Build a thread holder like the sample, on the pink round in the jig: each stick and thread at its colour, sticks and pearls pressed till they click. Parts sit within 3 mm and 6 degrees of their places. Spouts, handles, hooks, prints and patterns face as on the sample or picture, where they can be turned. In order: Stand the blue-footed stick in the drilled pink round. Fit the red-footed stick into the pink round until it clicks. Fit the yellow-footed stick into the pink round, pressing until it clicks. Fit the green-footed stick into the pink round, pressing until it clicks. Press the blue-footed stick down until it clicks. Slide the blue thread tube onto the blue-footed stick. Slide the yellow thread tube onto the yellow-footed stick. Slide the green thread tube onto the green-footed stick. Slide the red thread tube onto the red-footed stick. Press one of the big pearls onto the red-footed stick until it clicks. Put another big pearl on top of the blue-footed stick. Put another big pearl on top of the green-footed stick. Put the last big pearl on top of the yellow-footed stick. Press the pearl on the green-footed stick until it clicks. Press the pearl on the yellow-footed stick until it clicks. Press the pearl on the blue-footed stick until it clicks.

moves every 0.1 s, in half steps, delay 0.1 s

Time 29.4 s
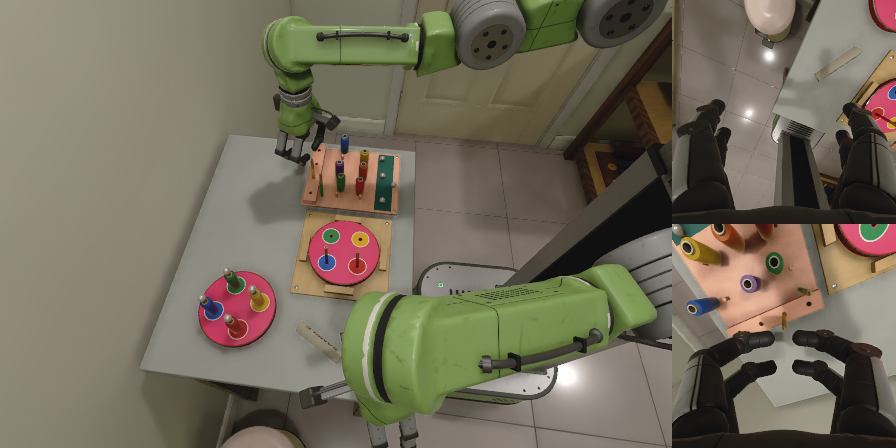C559 R481651387501600500452500412016t518484630i518516630m482516630r482484630e558581388 L513634266501600500473500596127t518574647i518426647m482426647r482574647e585589285

R503516498501502502500
R503532498
R504538499
R503532500
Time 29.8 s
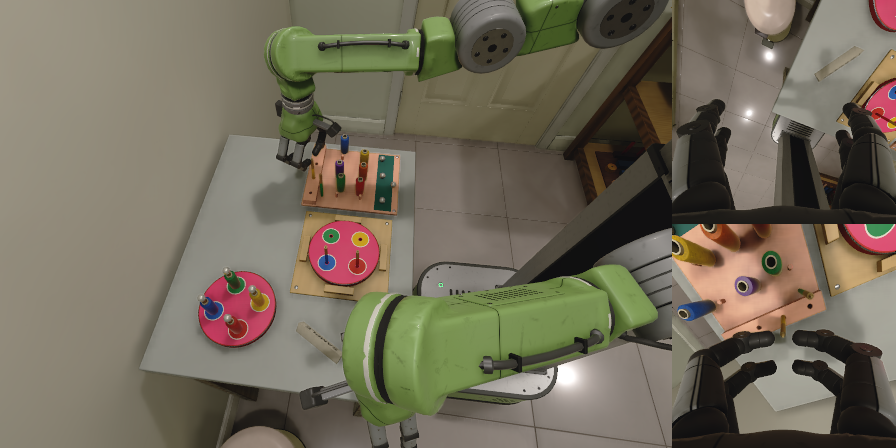C559 R482657387500600500451500413016t518484630i518516630m482516630r482484630e558583388 L513634266501600500473500596127t518574647i518426647m482426647r482574647e585589285

R503518500
hold
hold
hold
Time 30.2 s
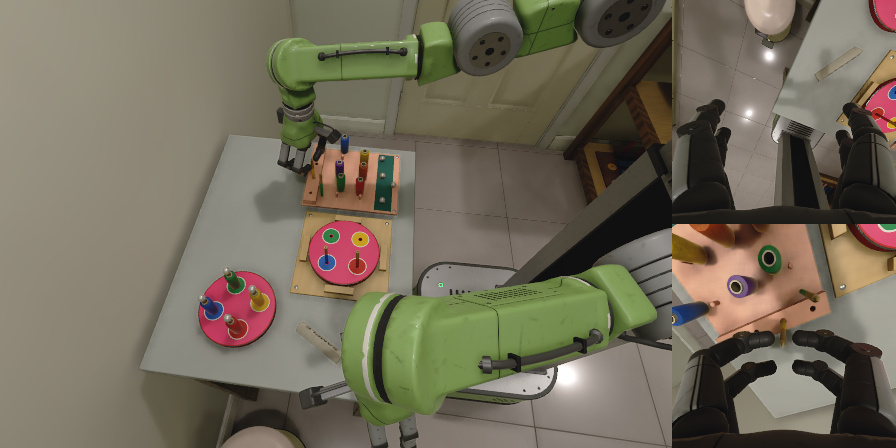C559 R482659387500600500451500413016t518484630i518516630m482516630r482484630e558583387 L512634266501600500473500596127t518574647i518426647m482426647r482574647e585589285

hold
Rt500505500i500495500m500495500r500504500
R501498502500502500500
Rt500505500m500495500r500504500
Rt500503500i500495500m500495500r500505500
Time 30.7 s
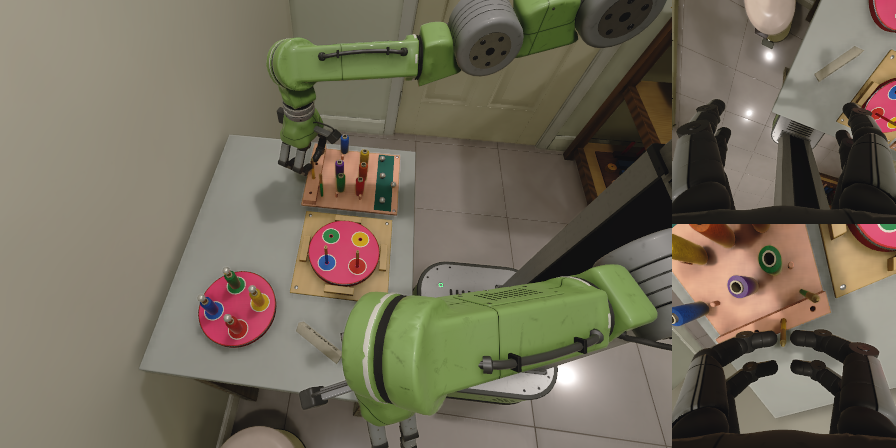C559 R481659387500600500451500413010t518487630i518513630m482513631r482486630e558583388 L513634266501600500473500596127t518574647i518426647m482426647r482574647e585589285

Rt500503500i500495500m500495500
Rt500503500i500495500m500495500r500505500
Rt500499500i500501500m500495500r500505500
R503496500
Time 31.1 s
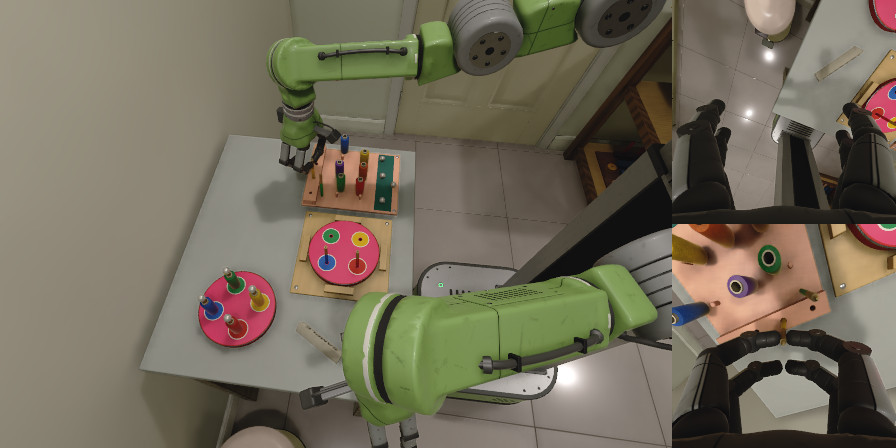C559 R481659387500600500450500413003t518490631i518509631m482507631r482492630e558583388 L513634266501600500473500596127t518574647i518426647m482426647r482574647e585589285

R503480500t500504497i500493496m500495496r500504497
R503458500t500512493i500482489m500485488r500515489
R503434498t500518488i500474481m500476480r500523481
R507420493500498500500t500518487i500473479m500475479r500525480
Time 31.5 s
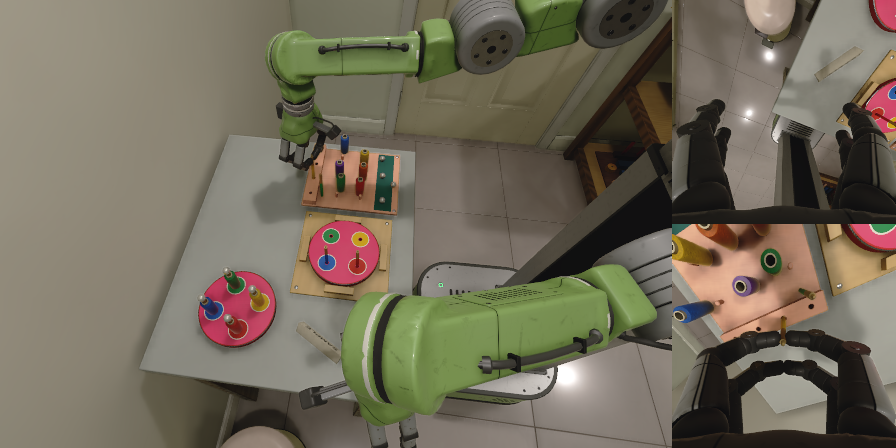C559 R482653387500600500450500413001t518491630i518508630m482505629r482494629e559581387 L512634266501600500473500596127t518574647i518426647m482426647r482574647e585589285

R515410480t500518486i500472478m500475479e511478492
R527416461500500500500e518484484
R540440442
R550470425i500472477
